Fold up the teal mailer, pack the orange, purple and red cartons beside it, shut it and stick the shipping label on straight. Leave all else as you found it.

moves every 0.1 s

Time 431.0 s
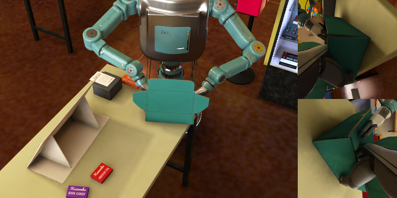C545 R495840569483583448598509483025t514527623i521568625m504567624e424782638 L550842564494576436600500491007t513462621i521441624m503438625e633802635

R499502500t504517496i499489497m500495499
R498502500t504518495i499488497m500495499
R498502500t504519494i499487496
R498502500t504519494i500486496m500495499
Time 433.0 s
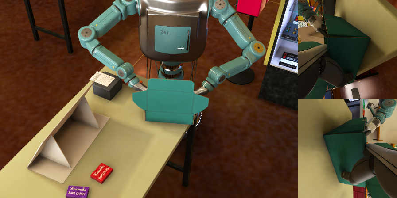C545 R492841570501576435600493493004t514539623i521557624m504558625e416785647 L550842564494576435600500491007t513462621i521441624m503438625e633802635

R500516502499501503500t505526488i499483492m500491495
R499516502499501503500t505525488 Li499502499
Ri499484493m501491496
hold
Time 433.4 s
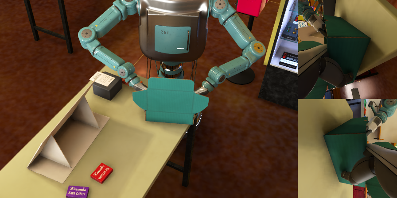C545 R492841570498576435599495491003t513539622i522557624m503558625e416787647 L550842564494576436600500491007t513462621i520441624m503438625e633802635

hold
R500517502499501503500t503512496i499492497m501495498
R500517502499502505500t501500500i501500500m499500500
R500518502498502505500t500499500i500501500m500501500
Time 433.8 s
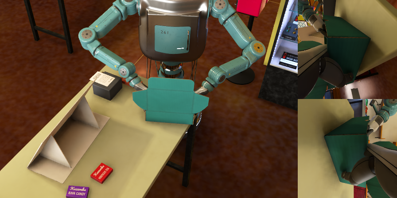C545 R492841570496576435599496490005t512539622i522558625m504559625e417788647 L550842564494576436600500491007t513462621i520441624m503438625e633802635

R500518501498502504500t501499500i500501500m500501500 Li501502500
Rt501499500i500502500m500502500
Rt501499500i500503500m500503500
R498510500498500503500t502499500i500501500
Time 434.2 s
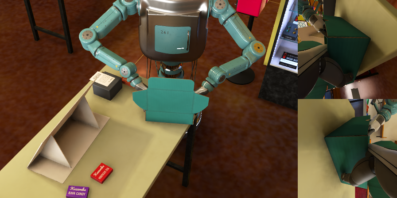C545 R493842571494577436599498488011t512535623i522560625m503561625e417789646 L550842564494576436600500491007t513462621i521441624m503438625e633802635

R498505500498500503500
R498504499 Li500502499
hold
Rt501498501i500501501m500501500
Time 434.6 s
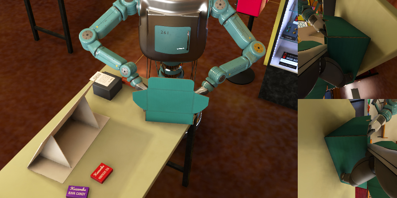C545 R493842571493576436599499488011t513535623i522560625m503562625e417788646 L550842564494576436600500491007t513462621i521441624m503438625e633802635

R499505500498500501500t501497501i499502501 Li499502499
Rt501497501i499502500
Rt501497501i499502500 Lt500496499
Rm501500500
R499503499 L500503499
R500502499 L500502499
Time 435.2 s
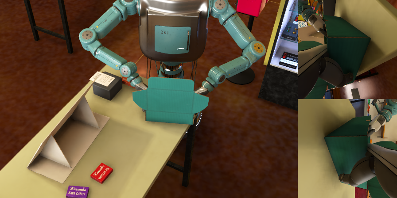C545 R493842571493576436599499489017t515531624i521563625m504563625e417789646 L550842564494576436600500491007t512462621i520441624m503438625e633802635

hold
Lt501496499
R499502500
hold
hold
